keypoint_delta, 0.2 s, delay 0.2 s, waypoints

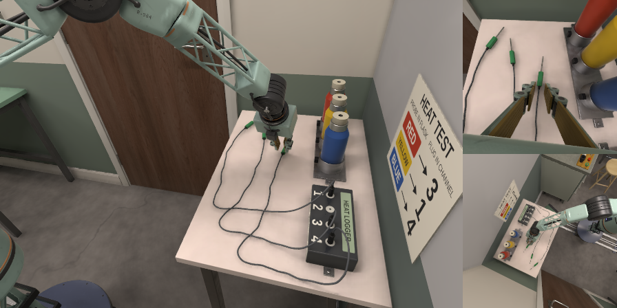R 148 662 826, 20 88 43, 91 0 -42, 27. Camera 731, -5 64 77, 100 7 0

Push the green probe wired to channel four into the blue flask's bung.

R510525530500500500500500500
